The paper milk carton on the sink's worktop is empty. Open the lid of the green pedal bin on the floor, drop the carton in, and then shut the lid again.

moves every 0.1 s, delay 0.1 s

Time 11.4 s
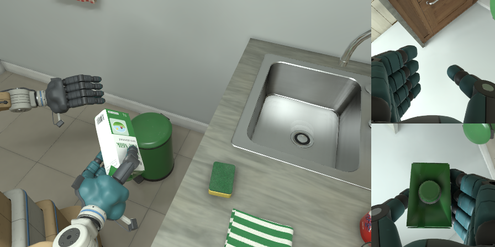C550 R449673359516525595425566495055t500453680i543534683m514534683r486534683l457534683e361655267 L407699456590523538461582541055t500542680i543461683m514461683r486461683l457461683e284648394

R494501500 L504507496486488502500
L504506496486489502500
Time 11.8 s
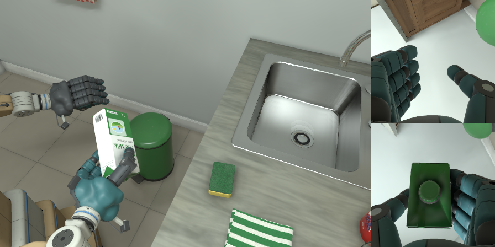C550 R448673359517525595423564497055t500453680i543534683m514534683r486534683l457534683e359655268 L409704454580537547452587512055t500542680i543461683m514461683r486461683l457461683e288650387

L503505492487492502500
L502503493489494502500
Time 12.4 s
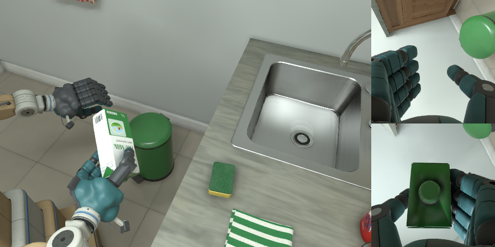C550 R448674359517525595423564497055t500453680i543534683m514534683r486534683l457534683e359655268 L410706451574547548450586493055t500542680i543461683m514461683r486461683l457461683e292651382

hold
hold
hold
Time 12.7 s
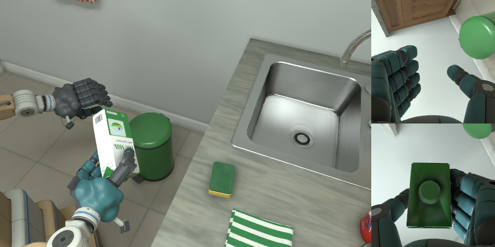C550 R448674359517525595423564497055t500453680i543534683m514534683r486534683l457534683e359655268 L410706451574547548450586493055t500542680i543461683m514461683r486461683l457461683e292651382

hold
R500499500 L499497500
hold
R500499500
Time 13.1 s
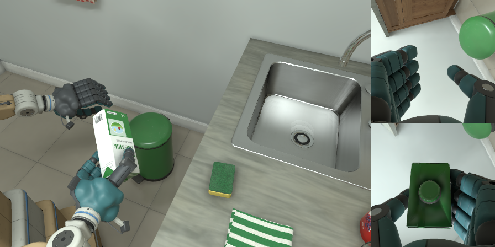C550 R448674359517525595423564497055t500453680i543534683m514534683r486534683l457534683e359655268 L410706451574547548450586493055t500542680i543461683m514461683r486461683l457461683e292651383

L499498499
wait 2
R499500499 L500500500
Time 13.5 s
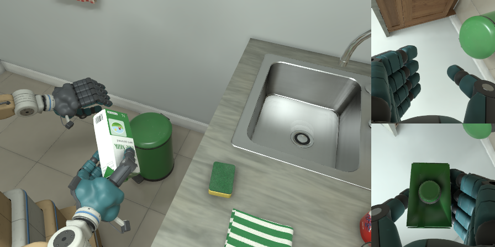C550 R448674359517525595423564497055t500453680i543534683m514534683r486534683l457534683e359655268 L410706451574547548450586493055t500542680i543461683m514461683r486461683l457461683e292651382

R499503499e502505500 L500503500e501505501
R499507500e502510500 L499507499e501510500
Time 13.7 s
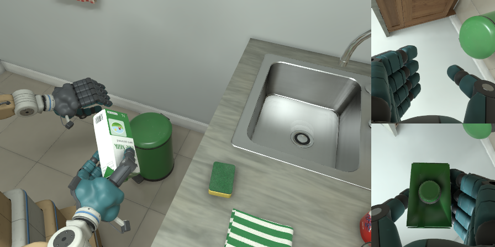C550 R448674359517525595423564497055t500453680i543534683m514534683r486534683l457534683e359655268 L410706451574547548450586493055t500542680i543461683m514461683r486461683l457461683e292652383

R500510500e502513500 L499511499e500513500
R500513499e502515500 L499513499e501515501
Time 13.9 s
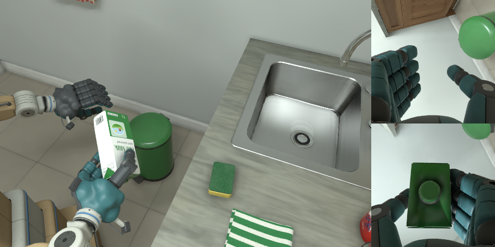C550 R448677359517525595423564497055t500453680i543534683m514534683r486534683l457534683e359658268 L410709451574547548450586493055t500542680i543461683m514461683r486461683l457461683e292654382

R499517499e501518500 L500516500e501518501
R499520499e501521500 L499520499e501521501
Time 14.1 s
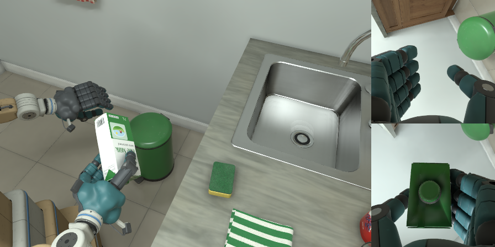C550 R448680359517525595423564497055t500453680i543534683m514534683r486534683l457534683e359662268 L410712451574547548450586493055t500542680i543461683m514461683r486461683l457461683e292658383

R499523499e501522500 L499523499e502522501
R499525499e502521500 L499525499e502522501
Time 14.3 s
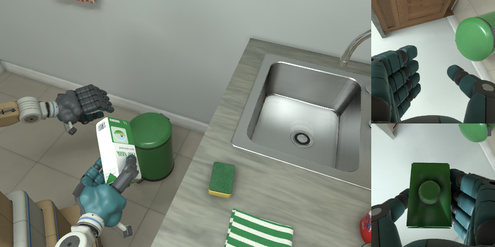C550 R448687359517525595423564497055t500453680i543534683m514534683r486534683l457534683e359667268 L410719451574547548450586493055t500542680i543461683m514461683r486461683l457461683e292663383

R499523499e502521501 L500523500e502521502
R500520500e502521500 L499520500e501521501
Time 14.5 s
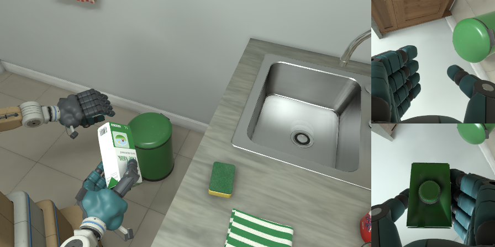C550 R448691359517525595423564497055t500453680i543534683m514534683r486534683l457534683e359671268 L410723451574547548450586493055t500542680i543461683m514461683r486461683l457461683e292667383

R500518500e502521500 L499518499e501521501
R499519499e501521500 L499519499e501521501
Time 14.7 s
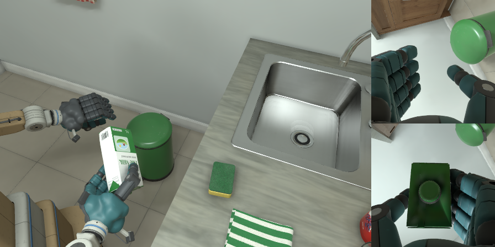C550 R448696359517525595423564497055t500453680i543534683m514534683r486534683l457534683e359676268 L410728451574547548450586493055t500542680i543461683m514461683r486461683l457461683e292672383

R499520499e501521500 L500519499e501521501
R499520499e502521500 L500519500e501521501
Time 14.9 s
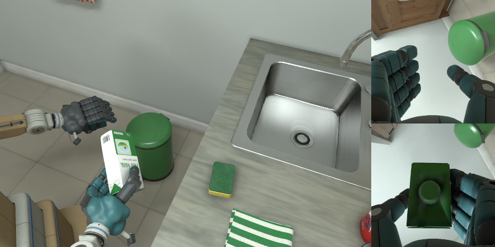C550 R448701359517525595423564497055t500453680i543534683m514534683r486534683l457534683e359680268 L410733451574547548450586493055t500542680i543461683m514461683r486461683l457461683e292676383

R500520499e502521500 L499520500e501521501
R500519499e502521500 L499519499e501521501
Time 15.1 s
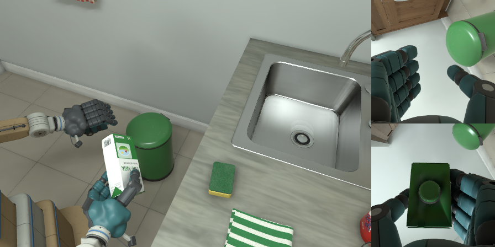C550 R448706359517525595423564497055t500453680i543534683m514534683r486534683l457534683e359685268 L410738451574547548450586493055t500542680i543461683m514461683r486461683l457461683e292681383

R499520500e502521500 L499520499e501521501
R499519500e501521500 L500519499e501521501
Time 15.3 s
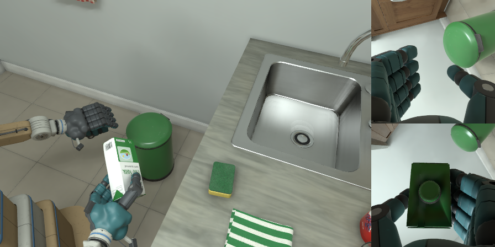C550 R448709359517525595423564497055t500453680i543534683m514534683r486534683l457534683e359689268 L410741451574547548450586493055t500542680i543461683m514461683r486461683l457461683e292685383

R499519500e501521500 L500519500e501521501
R500520499e502521500 L500520500e501521501
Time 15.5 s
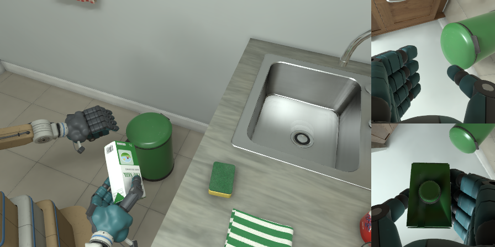C550 R448714359517525595423564497055t500453680i543534683m514534683r486534683l457534683e359694268 L410746451574547548450586493055t500542680i543461683m514461683r486461683l457461683e292689383

R499520499e502521499 L499520500e501521501
R499519499500500501500e501521500 L499519499e501520501
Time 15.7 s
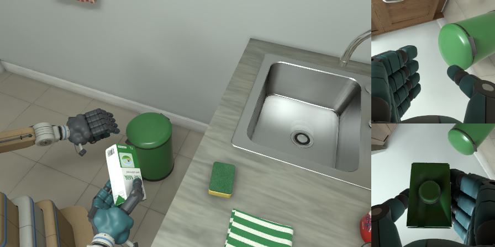C550 R448720359517525595423564497055t500453680i543534683m514534683r486534683l457534683e359698267 L410752451574547548450586493055t500542680i543461683m514461683r486461683l457461683e292694383

R499520499e501521500 L499519499e501520501
R500520499500500500500e502521500 L499520499e501521501
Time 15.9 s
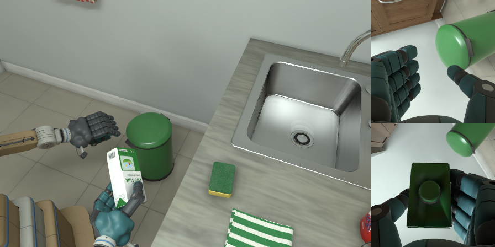C550 R448723359517525595423563497055t500453680i543534683m514534683r486534683l457534683e359703267 L410755451574547548450586493055t500542680i543461683m514461683r486461683l457461683e292698383

R500519500e502521500 L500519500e501521501
R499520500e501521500 L500520500e501520502
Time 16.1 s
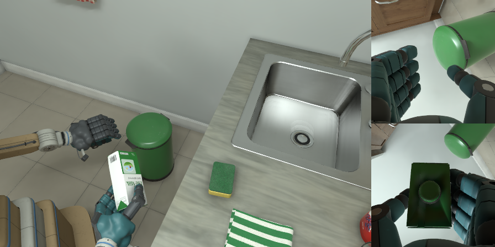C550 R448729359517525595423563497055t500453680i543534683m514534683r486534683l457534683e360707267 L410761451574547548450586493055t500542680i543461683m514461683r486461683l457461683e292702383

R499520499e501521500 L499520500500500501500e501520501
R499518499e501521499 L498519499e500520501
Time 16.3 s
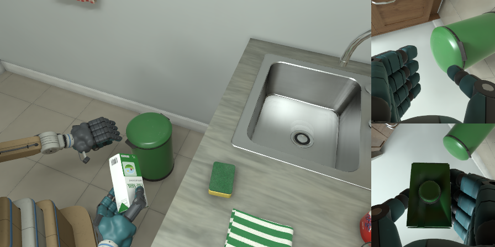C550 R448733359517525595423563497055t500453680i543534683m514534683r486534683l457534683e360712267 L410765451574547548449586493055t500542680i543461683m514461683r486461683l457461683e292707384

R499519499e502521500 L499519499e501520501
R499521500e502521500 L499520499e501520501
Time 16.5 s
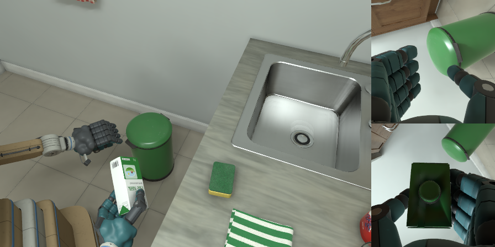C550 R448736359517525595423563497055t500453680i543534683m514534683r486534683l457534683e360716267 L409769451574548548449586493055t500542680i543461683m514461683r486461683l457461683e292711384

R500521500e502521500 L500520500e502520502
R500519500e502521499 L500518500e501520502
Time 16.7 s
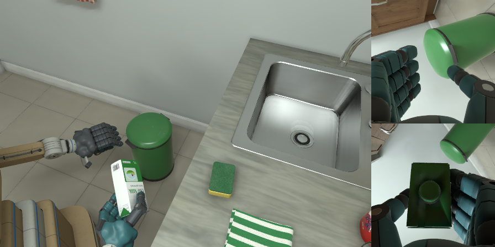C550 R448743359517525595423563497055t500453680i543534683m514534683r486534683l457534683e360721267 L409775451574548548449586493055t500542680i543461683m514461683r486461683l457461683e292715384

R499519499e501521499 L500519500e501520502
R499519499e501521499 L499520499e501520501
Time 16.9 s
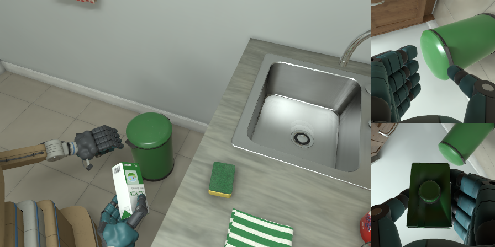C550 R448746359517525595423563497055t500453680i543534683m514534683r486534683l457534683e360725267 L410777451574548548449586493055t500542680i543461683m514461683r486461683l457461683e292719384

R499520499e502521499 L499520499e501520501
R500520500e502521499 L500519500e501520502
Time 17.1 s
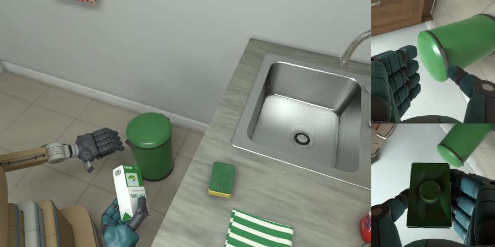C550 R448750359517525595423563497055t500453680i543534683m514534683r486534683l457534683e360729266 L409782451574548548449586493055t500542680i543461683m514461683r486461683l457461683e292724384

R500519500e502521499 L500519500e501520502
R500518500e502521499 L500519500e501520502
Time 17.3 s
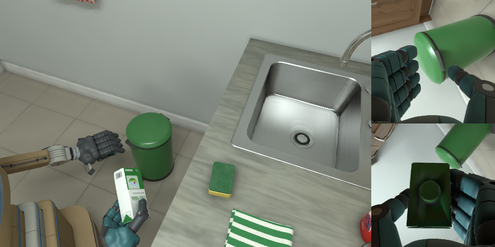C550 R448756359516525595423563497055t500453680i543534683m514534683r486534683l457534683e360734266 L409788451574548548449586493055t500542680i543461683m514461683r486461683l457461683e292728385

R499519499e502521499 L500519500e501520502
R500519499e502521499 L500519500e501520502
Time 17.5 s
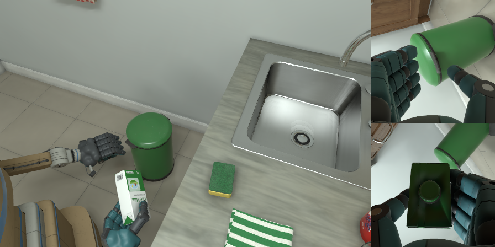C550 R448761359516525595423563497055t500453680i543534683m514534683r486534683l457534683e360738266 L409793451574548548449586493055t500542680i543461683m514461683r486461683l457461683e292732385

R500517500e502520499 L500517499e501519501
R500515500e502520499 L500515499e500518501
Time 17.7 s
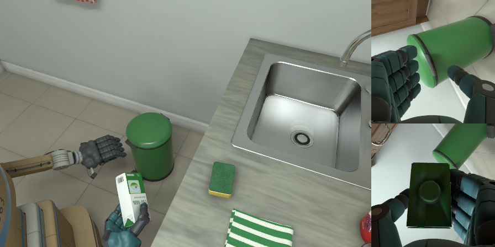C550 R448764359517525595423563497055t500453680i543534683m514534683r486534683l457534683e360743266 L409796451574548548449586493055t500542680i543461683m514461683r486461683l457461683e292736385

R500512499e502518499 L500511500500500499500e500517501
R500508499e502513499 L500508500e500512501
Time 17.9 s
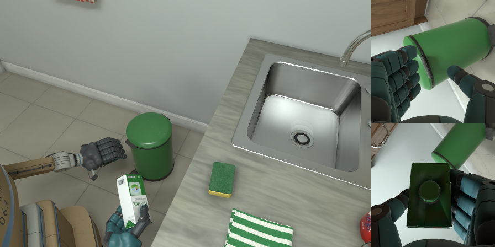C550 R448768359517525595423563497055t500453680i543534683m514534683r486534683l457534683e360747265 L410799451574547548449586493055t500542680i543461683m514461683r486461683l457461683e292740385

R500504500t500510499l500494498e501507500 L500505500e501507501
hold
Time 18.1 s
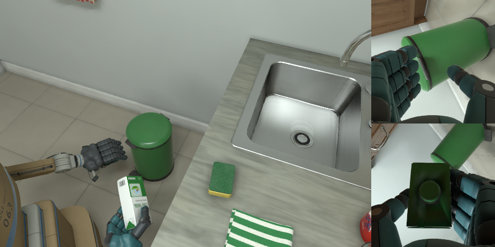C550 R448769359517525595423563497055t500453680i543534683m514534683r486534683l457534683e361748265 L410801451574547548450586493055t500542680i543461683m514461683r486461683l457461683e292741386

L500499500
hold
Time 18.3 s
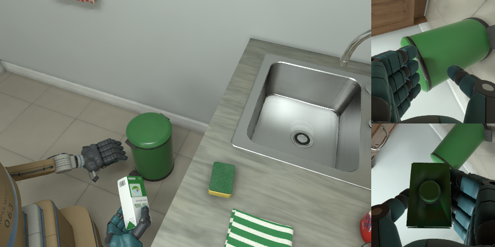C550 R448769359517525595423563497055t500453680i543534683m514534683r486534683l457534683e361748265 L410801451574547548450586493055t500542680i543461683m514461683r486461683l457461683e292741386

hold
hold
R499499500500500499500 L508493506502500498500
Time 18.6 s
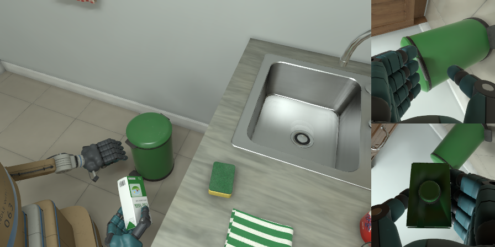C550 R448769359517525595423563497055t500453680i543534683m514534683r486534683l457534683e361748265 L410801452574547548450586493055t500542680i543461683m514461683r486461683l457461683e292741386

L517487514503501496500
L526491521502502496500
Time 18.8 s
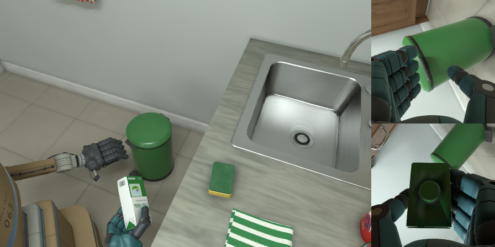C550 R448769359517525595423564497055t500453680i543534683m514534683r486534683l457534683e360748265 L415798455577543548453588496055t500542680i543461683m514461683r486461683l457461683e294742389

R500499499 L529500525501502497500
L528502524501501497500
